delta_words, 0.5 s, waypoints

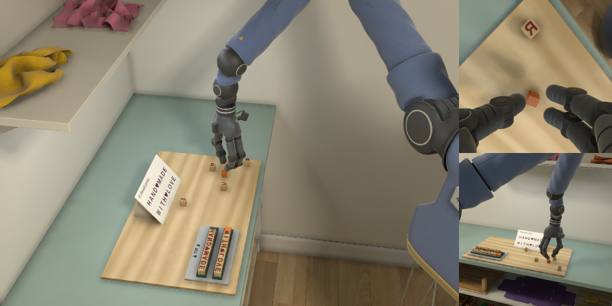R 1 1055 1486, 2 100 -6, 57 -6 -82, 22, tips 0 -23 177, 15 22 178, -15 21 178. Base. Camera 1920, 0 57 82, 100 -1 0

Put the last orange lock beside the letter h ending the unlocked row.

R left 5 down 22 near 1 tipaway 1 ccw 1 tipleft 1t500500500i500500500m500499500 B500500500
